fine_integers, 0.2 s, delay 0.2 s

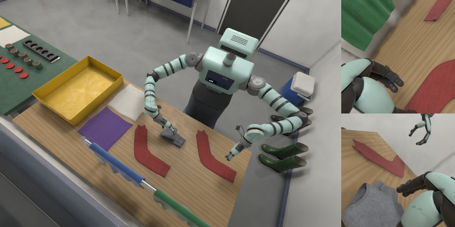R 567 -152 862, 4 30 -95, 12 95 30, 81, tips 12 -9 103, 18 84 106, 4 88 105. L 565 245 952, 0 0 -100, -97 26 0, 40, tips 13 -13 104, 18 -66 106, 3 -66 106. Base. Camera 1013 -14 1832, -50 -16 -85, -46 88 10
56653,-15232,86186,1865,30818,4752,8060,1230,-888,10337,1805,8443,10574,366,8842,10541,56493,24535,95173,-19157,24893,-9,4044,1272,-1295,10429,1789,-6601,10551,328,-6598,10551,0,0,0

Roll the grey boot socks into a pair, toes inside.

56625,-15250,83757,1860,30810,4727,8060,1241,-837,10391,1816,8710,10498,391,8826,10534,56494,24518,95170,-19157,24895,-4,4049,1243,-1244,10469,1792,-6543,10503,326,-6592,10505,-4,17,0
